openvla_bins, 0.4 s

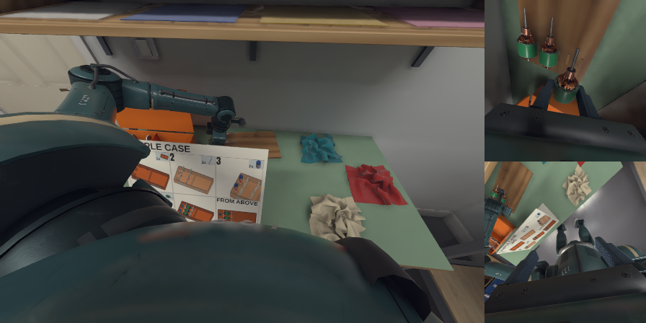R 128 -132 73, 0 64 77, 82 44 -37, 110. L -117 -82 688, -30 40 87, 7 92 -39, 43. Base. Head 35 50. Camera 573, 0 -64 -77

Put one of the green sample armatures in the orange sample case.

128 128 128 128 128 128 255 85 124 121 107 132 135 78 128 128 128 128 128
